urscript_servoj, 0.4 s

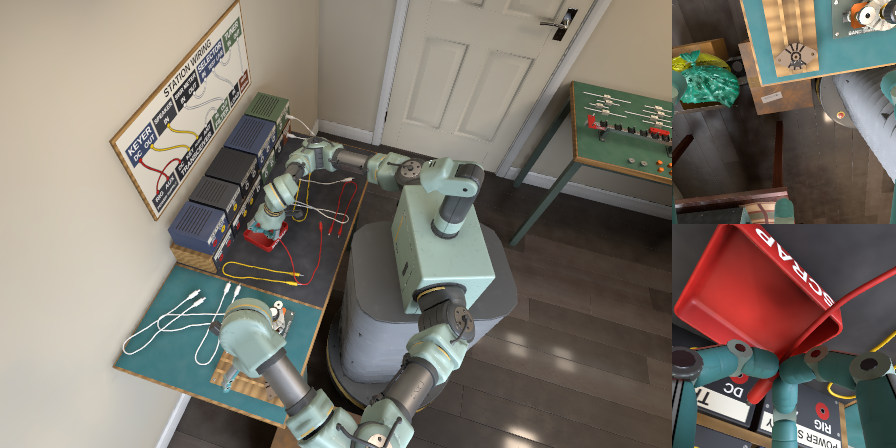R joints 66 40 -61 118 115 -140 49, 497 -213 73, 28 -10 -96, 34 94 0, 2, tips 0 -13 133, 4 3 132, -8 5 131. L joints 121 49 -93 97 -118 136 -89, 458 282 310, 0 0 -100, 0 -100 0, 142, tips 0 82 147, 71 -41 147, -71 -41 147. Torso joints 260. Base. Camera 359 513 1190, -7 -56 -83, -100 6 5
servoj([1.1454, 0.6977, -1.0676, 2.0640, 1.9992, -2.4446, 0.8579]) # right
rq_move(251) # right
set_thumb([0.000, -0.013, 0.133]) # right
set_index([0.004, 0.003, 0.132]) # right
set_middle([-0.008, 0.005, 0.131]) # right
servoj([2.1054, 0.8469, -1.6228, 1.6963, -2.0585, 2.3740, -1.5604]) # left
rq_move(0) # left
set_thumb([0.000, 0.082, 0.147]) # left
set_index([0.071, -0.041, 0.147]) # left
set_middle([-0.071, -0.041, 0.147]) # left
set_torso([0.260])
set_base([0.000, 0.000, 0.0000])

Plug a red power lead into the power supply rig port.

servoj([0.9826, 0.6333, -0.9269, 1.8878, 1.7537, -2.3724, 0.5285]) # right
rq_move(255) # right
set_thumb([0.000, -0.008, 0.129]) # right
set_index([-0.003, -0.002, 0.127]) # right
set_middle([-0.003, 0.002, 0.128]) # right
servoj([2.1078, 0.8466, -1.6236, 1.6953, -2.0582, 2.3759, -1.5622]) # left
set_base([0.000, 0.000, 0.0004])
